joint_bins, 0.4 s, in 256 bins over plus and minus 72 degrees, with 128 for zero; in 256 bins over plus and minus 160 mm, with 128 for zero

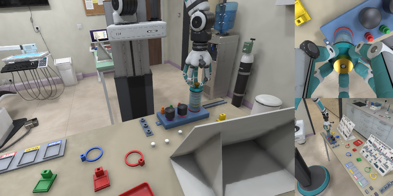R joints -35 41 111 0 28 -164, 457 282 1030, 0 0 -100, -94 -33 0, 37, tips 0 -27 147, 25 -8 146, 15 21 146, -16 21 146, -25 -8 147. Torso joints 914. Base. Camera 1064 8 1319, -87 7 -48, 12 99 -7

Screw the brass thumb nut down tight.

128 128 128 129 127 128 42 128 133 128 125 129 129 125 125 128 130 125 129 132 130 128 128 128 128 128
